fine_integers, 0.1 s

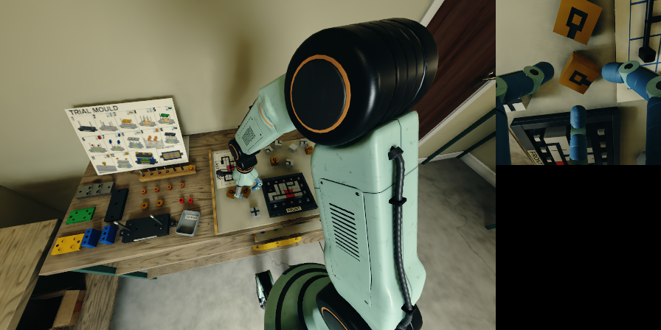R 380 146 59, -1 1 -100, 78 -63 -1, 54, tips 0 -35 147, 30 17 146, -30 18 146. Base. Camera 44 197 682, 58 -11 -80, -18 -98 0
37994,14595,5919,-28255,-13569,45,5367,0,-3522,14680,2972,1733,14628,-3016,1755,14645,0,0,0

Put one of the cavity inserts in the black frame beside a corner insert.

37977,14498,5519,-28269,-13521,31,5424,0,-3480,14687,2998,1761,14636,-2972,1739,14641,-18,8,-1
